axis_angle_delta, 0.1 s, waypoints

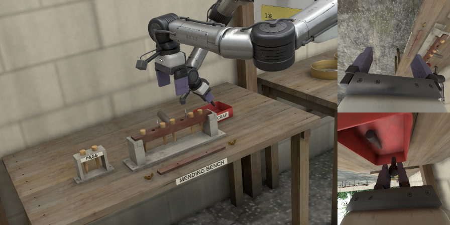R 61 -541 103, -57 -2 -82, 4 -100 0, 20. L 527 -1 437, 0 0 -100, 0 -100 0, 94. Base. Camera 1082 1049 862, -41 -82 -39, -86 49 -13

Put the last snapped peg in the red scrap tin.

right position: 0.0 0.0 -3.2; rotation: -0.42 -0.87 0.27 0.1; gripper: 0.0
left position: 0.0 0.0 0.0
